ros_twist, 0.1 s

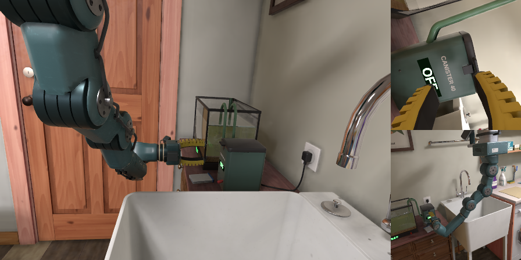R 295 419 133, 100 0 3, -3 0 100, 47. Base. Camera 153 -360 426, 13 96 -26, 99 -12 7

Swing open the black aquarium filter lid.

twist: {linear: {x: 0.000, y: 0.000, z: 0.000}, angular: {x: 0.00, y: 0.00, z: 0.00}}
gripper: {position: 0.046}
cmd_vel: {linear: {x: 0.027, y: 0.000}, angular: {z: 0.00}}
